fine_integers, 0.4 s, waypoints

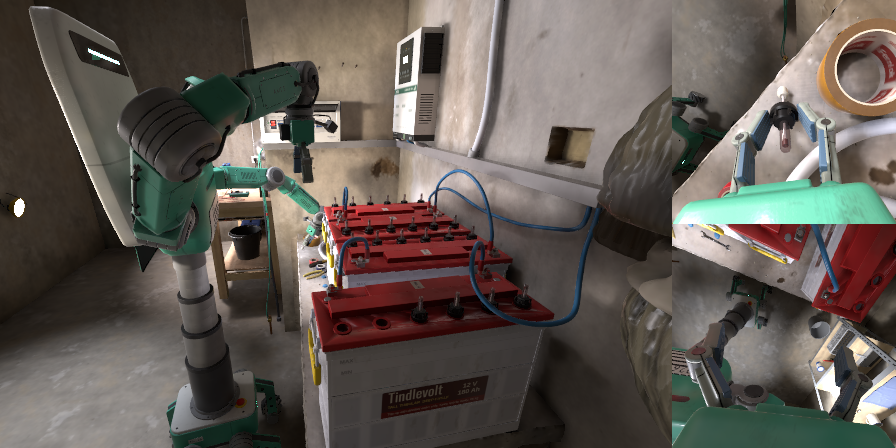R 357 -327 620, 0 0 -100, 0 -100 0, 116. L 521 574 55, -34 33 -88, 71 71 0, 34. Base. Camera 230 -1060 765, 26 90 -34, 96 -28 -1
35705,-32736,61999,31405,-17,50,11600,52114,57428,5521,-10225,-24712,-2535,3424,0,0,0

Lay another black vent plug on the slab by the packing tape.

35775,-32756,61976,31422,-15,-9,11598,53194,56426,3019,-10251,-24732,-2564,3072,-4,-37,2
